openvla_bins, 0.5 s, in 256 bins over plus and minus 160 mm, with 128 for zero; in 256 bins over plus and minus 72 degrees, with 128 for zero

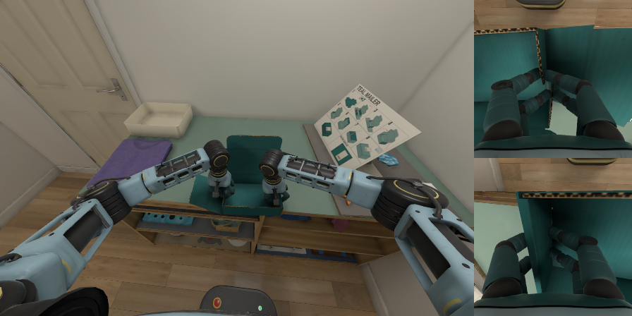R 157 164 656, 21 67 71, -98 12 18, 3, tips 19 -20 130, 19 -1 126, -19 0 128, -19 -20 130. L -63 138 648, 0 68 73, -100 -6 6, 0, tips 18 -6 124, 19 -22 130, -19 -9 127, -19 7 125. Base. Camera 615, 0 -69 -73

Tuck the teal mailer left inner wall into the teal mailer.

128 128 128 128 128 128 0 128 128 128 128 128 128 128 128 128 128 128 128 133 113 108 128 126 124 120 129 157 134 128 117 129 128 110 131 128 145 132 128 128 128
